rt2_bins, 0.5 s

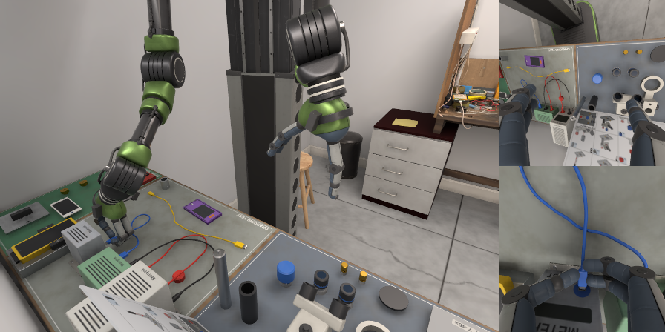R 456 -211 33, 12 -10 -99, 3 100 -9, 5, tips 0 -12 128, 12 10 130, -12 12 130. L 329 281 299, -5 -30 -95, 31 90 -30, 126, tips 0 75 145, 12 -74 147, -12 -74 147. Base. Camera 797 415 569, -77 -42 -48, -45 89 -5

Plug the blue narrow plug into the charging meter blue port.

0 135 127 128 128 128 128 255 128 128 128 128 128 128 128 128 128 128 128 128 128 128 128 0 128 128 128 128 128 128 128 128 128 128 128 128
